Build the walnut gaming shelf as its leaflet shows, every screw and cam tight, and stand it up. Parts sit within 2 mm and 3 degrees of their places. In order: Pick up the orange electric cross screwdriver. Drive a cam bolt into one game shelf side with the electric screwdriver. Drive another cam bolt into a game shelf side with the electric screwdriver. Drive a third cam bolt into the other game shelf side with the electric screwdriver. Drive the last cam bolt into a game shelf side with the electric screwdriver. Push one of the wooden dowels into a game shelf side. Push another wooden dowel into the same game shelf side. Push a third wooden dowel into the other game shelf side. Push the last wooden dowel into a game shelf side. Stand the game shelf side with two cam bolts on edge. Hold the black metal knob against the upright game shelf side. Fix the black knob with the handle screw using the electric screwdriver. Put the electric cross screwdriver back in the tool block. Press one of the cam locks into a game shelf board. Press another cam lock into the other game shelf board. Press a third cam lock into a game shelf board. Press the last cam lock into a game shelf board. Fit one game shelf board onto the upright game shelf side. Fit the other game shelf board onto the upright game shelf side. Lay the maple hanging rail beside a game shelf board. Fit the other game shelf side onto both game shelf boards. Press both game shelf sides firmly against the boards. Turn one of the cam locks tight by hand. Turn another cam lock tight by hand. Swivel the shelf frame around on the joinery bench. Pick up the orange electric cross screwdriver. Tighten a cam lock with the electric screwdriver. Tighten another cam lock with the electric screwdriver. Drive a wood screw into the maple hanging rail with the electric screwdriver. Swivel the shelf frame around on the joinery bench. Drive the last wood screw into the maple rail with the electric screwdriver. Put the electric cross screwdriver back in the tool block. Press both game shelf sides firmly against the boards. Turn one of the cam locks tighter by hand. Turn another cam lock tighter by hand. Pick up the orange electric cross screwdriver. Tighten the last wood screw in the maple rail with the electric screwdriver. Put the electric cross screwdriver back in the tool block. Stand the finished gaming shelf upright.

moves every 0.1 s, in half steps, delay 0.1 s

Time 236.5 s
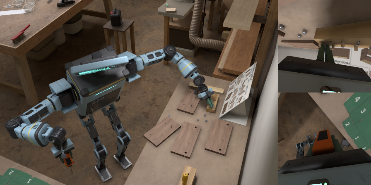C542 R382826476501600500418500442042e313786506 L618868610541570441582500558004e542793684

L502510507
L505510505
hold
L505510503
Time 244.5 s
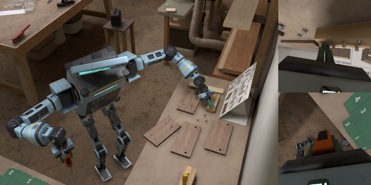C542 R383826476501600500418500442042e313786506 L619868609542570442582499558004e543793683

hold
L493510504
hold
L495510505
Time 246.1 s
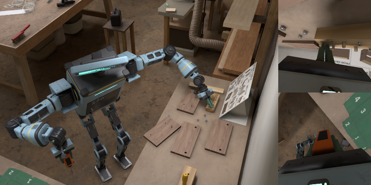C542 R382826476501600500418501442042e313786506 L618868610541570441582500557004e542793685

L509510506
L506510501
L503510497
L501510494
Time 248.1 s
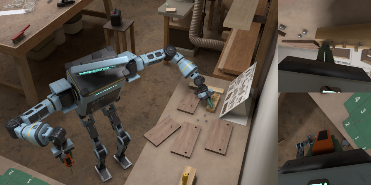C542 R382826476501600500418500442042e313786506 L618868610541570441582500557004e542793684

L502510507503496503500
L502510507503492503500
L502510507502496500500
L503510505502504500500
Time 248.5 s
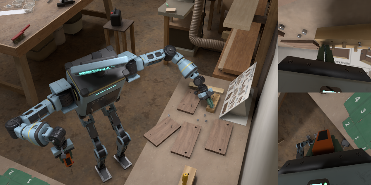C542 R382826476501600500418500442042e313786506 L619868610542570442581500558004e542793684

L503510505502506500500
hold
L503508503504496501500
L503510503504492501500
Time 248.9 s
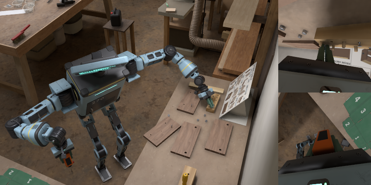C542 R382826476501600500418500442042e313786506 L619868610541570442582500557004e542793684

hold
L501508502500502500500
L499508504501506502500
L499508504501504502500
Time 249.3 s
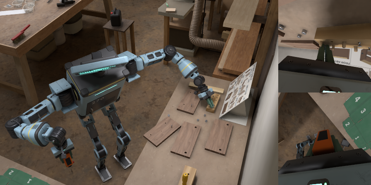C542 R383826476501600500418500442042e313786506 L619868610541570441582500557004e542793684

L499510504502498500500
L499510504502494500500
L499510506
L499510506501500502500
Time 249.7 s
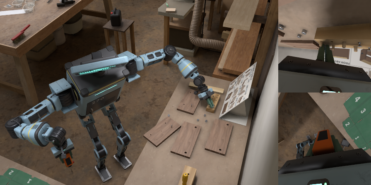C542 R382826476501600500418500442042e313786506 L619868610542570442581500558004e542793684

L500510506501506502500
hold
L500510506504500501500
L503510505504494501500
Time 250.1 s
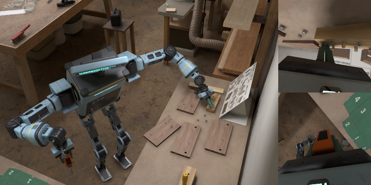C542 R382826476501600500418500442042e313786506 L619868610540570441583500556004e542793684

L505510505502492500500
L505510505502498500500
L503510503502504500500
L502510500502506500500
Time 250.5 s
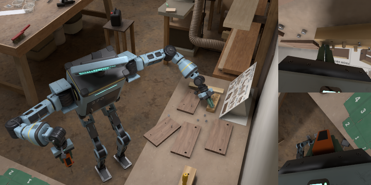C542 R382826476501600500418500442042e313786506 L619868610541570442582500557004e542793684

L500510500502502500500
L500510498501496502500
L500508498501492502500
L497508497502496500500
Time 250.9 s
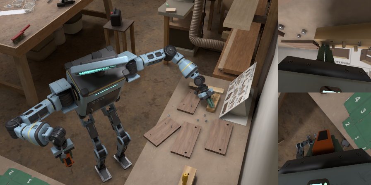C542 R382826476501600500418500442042e313786506 L619868610541570442581500558004e542793684

L495508497500504500500
L493508496500508502500
L492508498501506502500
hold
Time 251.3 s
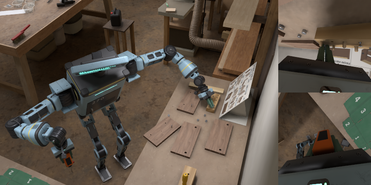C542 R383826476501600500418500442042e313786506 L619868609541570441582500557004e542793684

L494508499501500502500
hold
hold
L498502500502500500500
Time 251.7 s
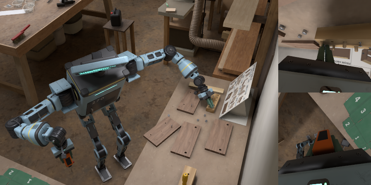C542 R383826476501600500418500442042e313786506 L618868609541570441582500557004e542793684

L496504501501500502513
hold
hold
hold
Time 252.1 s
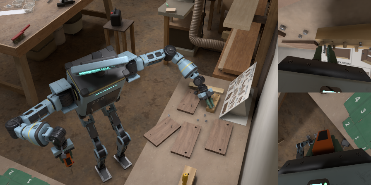C542 R382826476501600500418500442042e313786506 L618868609541570442582500557017e542793684

hold
hold
hold
hold
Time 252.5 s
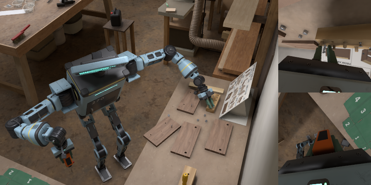C542 R383826476501600500418500442042e313786506 L618868609541570442582500557017e542793684

hold
hold
hold
L500504500
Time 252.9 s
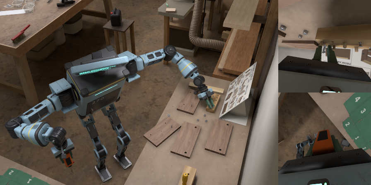C542 R383826476501600500418500442042e313786506 L618868609541570442582500557017e542793684

hold
L498500501
L497490505
L493476511
L488462516
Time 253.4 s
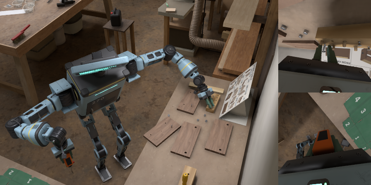C542 R383826476501600500418500442042e313786506 L617865610540571442582500557017e541793687

L482456516
L476454513
L455456507e467498543
L420458499
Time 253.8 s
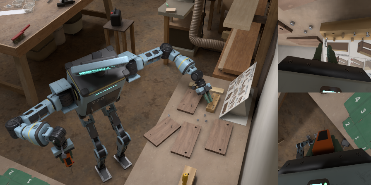C542 R383826476501600500418500442042e313786506 L611856613541571442582500557017e534794696

L395460492
L389460489
L392460488
L396464488e454506536
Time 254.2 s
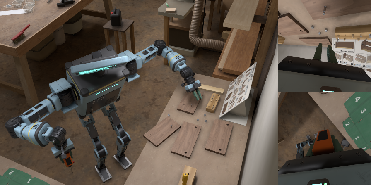C542 R383826476501600500418500442042e313785506 L588846612541571442582499558017e523793707

L416472489e465506526
L442480492e478506515
L468490496
L488498497
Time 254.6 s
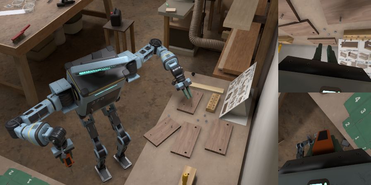C542 R383826476501600500418500442042e313786506 L574842610541571442582499557017e517794711

L498500500
hold
hold
hold
B500502501
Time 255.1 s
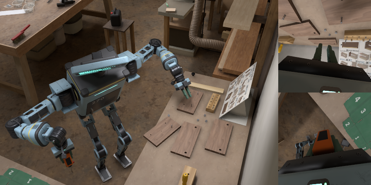C542 R383826476501600500418500442042e313786506 L574841610541571442582500557017e517794711

B500506502
B501509502
B501511503
B501513504
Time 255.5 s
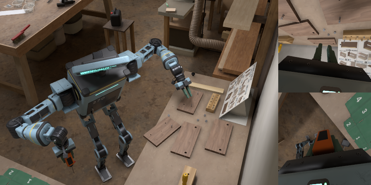C542 R385826477501600500419501442042e315786507 L575841612541571442582500558017e518794713

B501516505
B501519506
B501521507
B502523507
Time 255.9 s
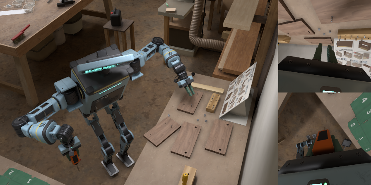C542 R393826480501600500419501441042e323786509 L581841618542571443581500559017e523794718

B502525508
B502527508
B502530509
B502531510
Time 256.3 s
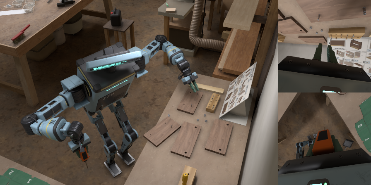C542 R408826486501600500421500439042e339786514 L592841629543571444579500561017e532794729

B501533510
B502534510
B502536511
B502537512
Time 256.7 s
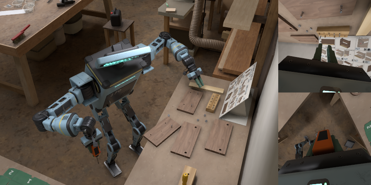C542 R422826493501600500423500437042e351786518 L603841641545571445578500563017e539794737

B502538512
B502538512
B502539512
B503539512
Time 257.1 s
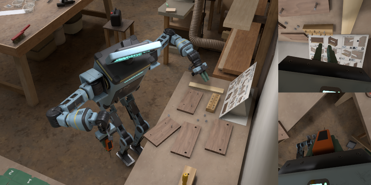C542 R443826504501600500425500433042e373786527 L618841659547571447575500566017e551794755

B503539512
B502539512
B502539512
B502539512
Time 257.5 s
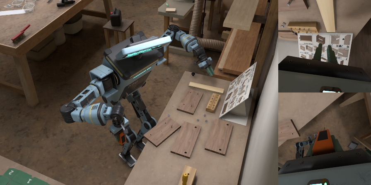C542 R460826513500600500428500431042e387786532 L629841674549571449573500569017e558794765

B502538512
B502537511
B503537511
B503536511
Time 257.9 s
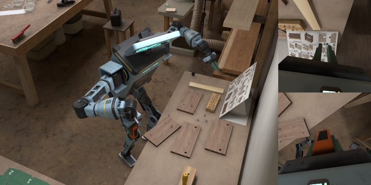C542 R478826524500600500430500428042e404786541 L641841691550571450570500571017e567794780

B502534511
B501532510
B502530509
B502528509
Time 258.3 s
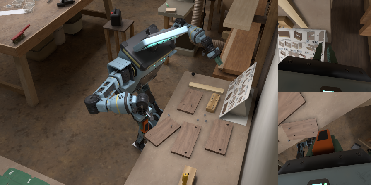C542 R494826535500600500433500426042e420786549 L652842706552571452568500573017e575794793

B502527508
B501525508
B501522507
B501520506
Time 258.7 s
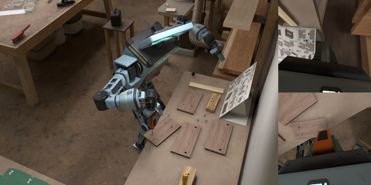C542 R506826543500600500434500424042e432786555 L660842719553571453566500575017e580794803

B501518505
B501515505
B501512504
B501510503
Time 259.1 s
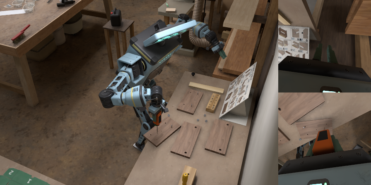C542 R514826549500600500436500423042e439786560 L665842728554571454565500576017e584794810

B501507502
B500504501
hold
hold
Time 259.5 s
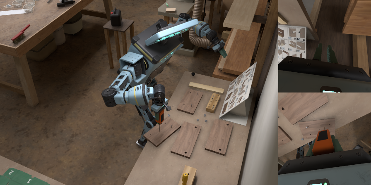C542 R518826551500600500436500423042e443786562 L667842731554571455564500577017e585794813

hold
hold
hold
hold
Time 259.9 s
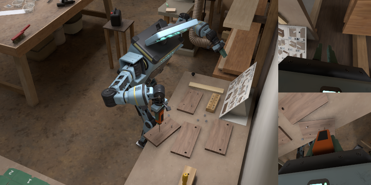C542 R517826551501600500436500423042e442786562 L667841731554571455564500577017e585794813

hold
R521496514500502500500
R547494528500504500500
R576494544500506500500
R595492557500506500500
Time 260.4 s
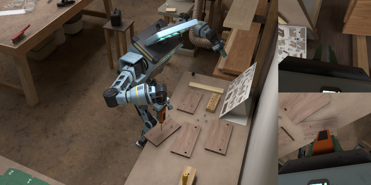C542 R522825554501600500435500424042e447785560 L667841731554571455564500577017e585794813

R604492563500506500500e607482475
R606492563500508500500e613482483
R606492561500508498500e617484492
R604492563500508498500e615482502
